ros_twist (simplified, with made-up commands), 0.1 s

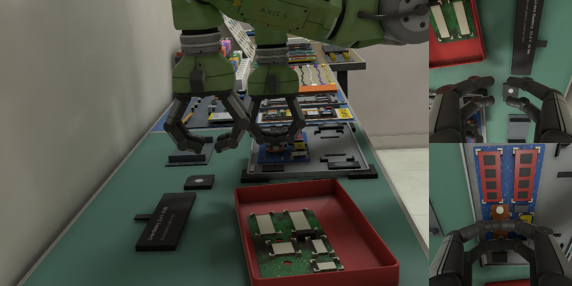R 430 89 25, 1 7 -100, -100 1 -1, 0, tips 18 -6 128, 18 4 128, -18 6 131, -18 -6 131. L 528 268 77, 0 0 -100, 100 -1 0, 18, tips 18 17 131, 18 -17 130, -18 -17 130, -18 17 130. Base. Camera 419 1044 324, 12 -95 -29, -99 -10 -8

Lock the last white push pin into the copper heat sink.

right_twist: {linear: {x: -0.002, y: -0.011, z: -0.030}, angular: {x: -0.39, y: 0.03, z: -0.01}}
right_gripper: {position: 0.000}
right_thumb: {thumb_x: 0.000, thumb_y: 0.000, thumb_z: 0.000}
right_index: {index_x: 0.000, index_y: 0.000, index_z: 0.000}
right_middle: {middle_x: 0.000, middle_y: 0.000, middle_z: 0.000}
right_ring: {ring_x: 0.000, ring_y: 0.000, ring_z: 0.000}
left_twist: {linear: {x: 0.000, y: 0.000, z: 0.000}, angular: {x: 0.00, y: 0.00, z: 0.00}}
left_gripper: {position: 0.018}
left_thumb: {thumb_x: 0.000, thumb_y: 0.000, thumb_z: 0.000}
left_index: {index_x: 0.000, index_y: 0.000, index_z: 0.000}
left_middle: {middle_x: 0.000, middle_y: 0.000, middle_z: 0.000}
left_ring: {ring_x: 0.000, ring_y: 0.000, ring_z: 0.000}
cmd_vel: {linear: {x: 0.000, y: 0.000}, angular: {z: 0.00}}
